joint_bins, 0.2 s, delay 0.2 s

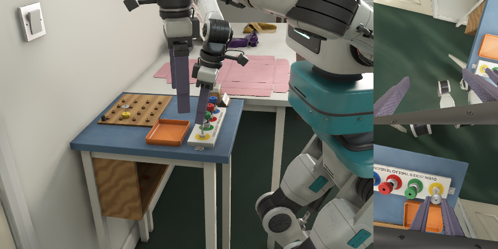R joints 106 24 -108 116 -93 77 110, 404 -76 81, 19 -6 -98, 31 95 0, 26. L joints 118 33 -98 87 -67 98 -126, 481 166 258, 0 0 -100, 0 -100 0, 128. Torso joints 280. Base. Camera 544 917 561, -9 -89 -45, -99 12 -4

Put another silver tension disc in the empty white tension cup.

127 128 127 128 126 127 129 42 128 128 128 128 128 128 128 255 128 128 128 128
